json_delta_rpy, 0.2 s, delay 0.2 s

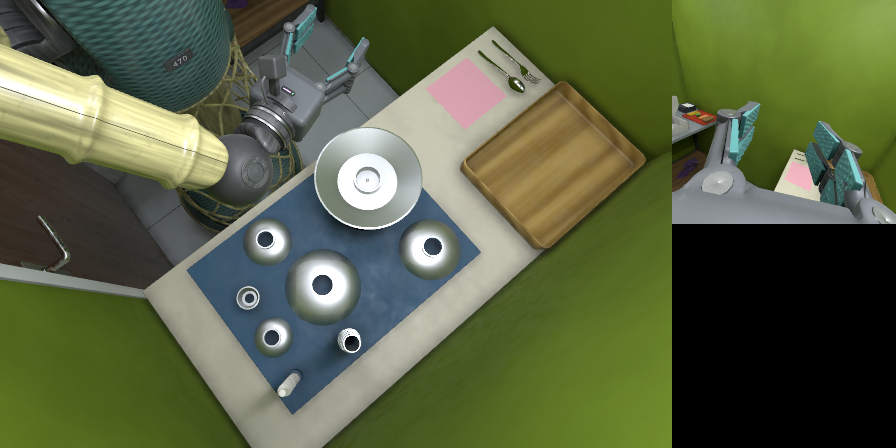R 481 157 612, -36 93 -11, 93 34 -15, 71. Camera 780 -78 1116, -18 15 -97, 63 78 0

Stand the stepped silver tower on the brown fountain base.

{"arm": {"position": {"x": 22.3, "y": -12.4, "z": -29.8}, "rotation": {"roll": -4.0, "pitch": -1.5, "yaw": -6.8}}}
